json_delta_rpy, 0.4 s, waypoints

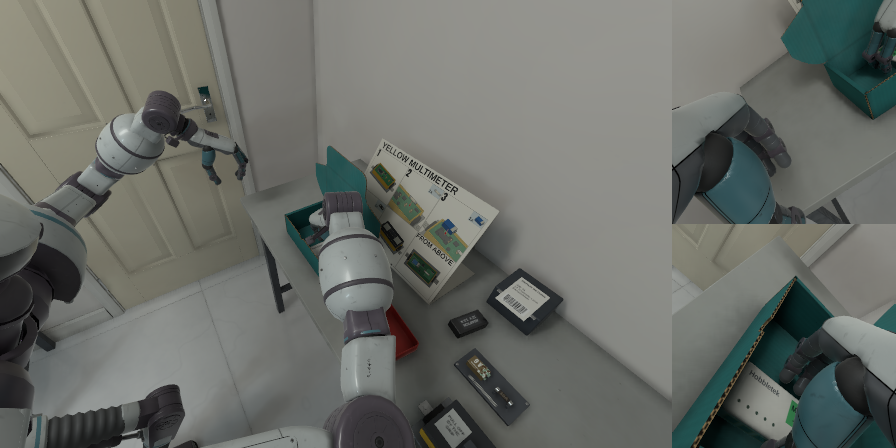R 755 174 835, 21 -4 -98, -5 100 -5, 67, tips 22 15 153, 30 105 155, 6 100 154. L 547 476 964, 0 0 -100, -100 0 0, 47, tips 22 -24 153, 30 -91 155, 6 -91 154. Base. Camera 461 -401 1516, 35 64 -68, 88 -47 1

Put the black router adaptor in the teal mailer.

{"right": {"position": {"x": -0.7, "y": -2.5, "z": 76.8}, "rotation": {"roll": -0.2, "pitch": -0.1, "yaw": -0.1}, "grip": 0.54, "thumb": {"thumb_x": -0.1, "thumb_y": 0.5, "thumb_z": 0.0}, "index": {"index_x": 0.0, "index_y": -5.2, "index_z": 0.0}, "middle": {"middle_x": 0.1, "middle_y": -0.5, "middle_z": -0.1}}, "left": {"position": {"x": -0.7, "y": 0.1, "z": 0.4}, "grip": 0.40, "thumb": {"thumb_x": 0.1, "thumb_y": 0.4, "thumb_z": 0.1}, "index": {"index_x": 0.0, "index_y": -0.2, "index_z": 0.0}, "middle": {"middle_x": 0.0, "middle_y": 0.1, "middle_z": 0.0}}}
